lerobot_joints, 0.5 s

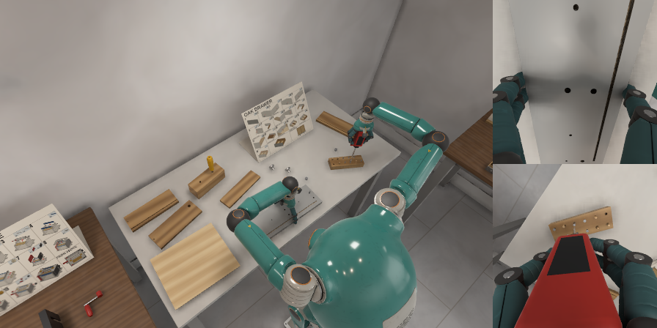R joints 102 110 -83 96 106 -88 -36, 413 -526 204, -2 0 -100, 71 70 -1, 35, tips 0 -27 145, 12 24 146, -12 26 146. L joints 100 26 -82 95 -98 81 -92, 408 -60 19, -1 0 -100, -100 5 1, 119, tips 0 71 147, 12 -66 147, -12 -66 147. Torso joints 428. Base. Camera -72 534 1403, 48 -36 -80, -62 -79 -2
{"right_j1.pos": 102.2, "right_j2.pos": 109.7, "right_j3.pos": -83.2, "right_j4.pos": 95.8, "right_j5.pos": 106.2, "right_j6.pos": -88.0, "right_j7.pos": -36.0, "right_grip.pos": 28, "right_thumb_x.pos": 0.0, "right_thumb_y.pos": -27.1, "right_thumb_z.pos": 144.6, "right_index_x.pos": 11.5, "right_index_y.pos": 24.1, "right_index_z.pos": 145.9, "right_middle_x.pos": -11.5, "right_middle_y.pos": 25.8, "right_middle_z.pos": 146.1, "left_j1.pos": 100.4, "left_j2.pos": 25.5, "left_j3.pos": -82.2, "left_j4.pos": 95.1, "left_j5.pos": -98.1, "left_j6.pos": 80.9, "left_j7.pos": -91.6, "left_grip.pos": 95, "left_thumb_x.pos": 0.0, "left_thumb_y.pos": 70.9, "left_thumb_z.pos": 146.6, "left_index_x.pos": 11.5, "left_index_y.pos": -65.8, "left_index_z.pos": 147.4, "left_middle_x.pos": -11.5, "left_middle_y.pos": -65.6, "left_middle_z.pos": 147.4, "t1.pos": 428.4, "forward.pos": 0.0, "left.pos": 0.0, "turn_left.pos": 0.0}

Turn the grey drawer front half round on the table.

{"right_j1.pos": 101.4, "right_j2.pos": 110.3, "right_j3.pos": -83.6, "right_j4.pos": 97.5, "right_j5.pos": 106.2, "right_j6.pos": -86.6, "right_j7.pos": -35.3, "right_grip.pos": 16, "right_thumb_x.pos": 0.0, "right_thumb_y.pos": 16.5, "right_thumb_z.pos": 119.8, "right_index_x.pos": 11.5, "right_index_y.pos": -9.9, "right_index_z.pos": 130.0, "right_middle_x.pos": -11.5, "right_middle_y.pos": -9.2, "right_middle_z.pos": 131.0, "left_j1.pos": 100.4, "left_j2.pos": 25.6, "left_j3.pos": -82.5, "left_j4.pos": 95.6, "left_j5.pos": -98.8, "left_j6.pos": 80.7, "left_j7.pos": -91.0, "left_grip.pos": 83, "left_thumb_x.pos": 0.0, "left_thumb_y.pos": 14.9, "left_thumb_z.pos": 147.6, "left_index_x.pos": 11.5, "left_index_y.pos": -23.8, "left_index_z.pos": 148.4, "left_middle_x.pos": -11.5, "left_middle_y.pos": -23.6, "left_middle_z.pos": 148.4, "t1.pos": 428.4, "forward.pos": 0.1, "left.pos": 0.1, "turn_left.pos": 0.0}
